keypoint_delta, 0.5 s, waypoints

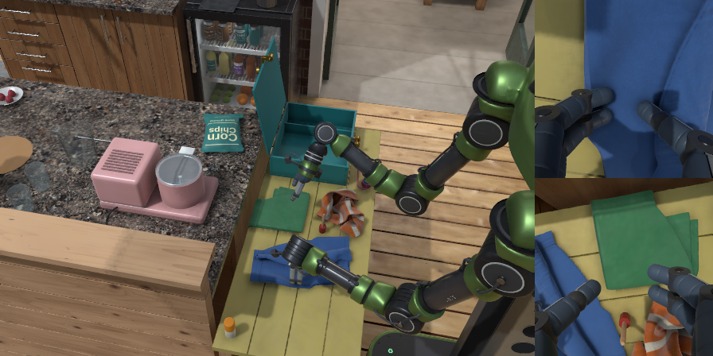R 89 1304 1212, -30 95 6, 27 2 96, 45, tips 0 -31 146, 12 31 147, -12 31 147. L 87 1452 974, -1 100 0, 12 0 99, 23, tips 0 21 146, 12 -19 147, -12 -19 146. Base. Camera 1472, 0 72 70, 100 1 0

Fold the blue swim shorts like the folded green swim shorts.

R500500500501500504498500495t500500500i500500500m500500500 L482502482507500504494500497t500501499i500498501m500496501 B500500500
